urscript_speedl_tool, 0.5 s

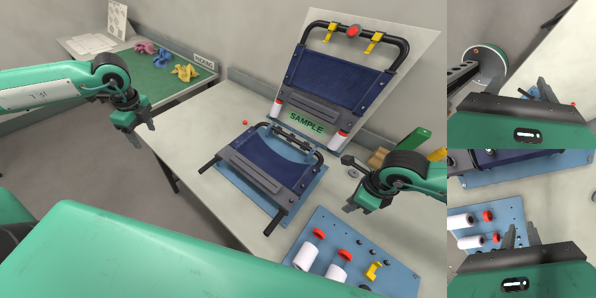R 400 530 202, 1 100 0, 70 -1 71, 27. L -258 402 382, 0 100 0, 27 0 96, 72. Base. Head 15 51. Camera 1451, 0 78 63, 100 0 0

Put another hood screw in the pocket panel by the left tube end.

speedl(in_tool([-0.162, -0.048, 0.083, 0.00, 0.00, 0.00]), a=5) # right
rq_move(192) # right
speedl(in_tool([-0.001, -0.001, -0.001, 0.00, 0.00, 0.00]), a=5) # left
rq_move(88) # left
set_base([0.000, 0.000, 0.000])
set_head([0.00, 0.00])
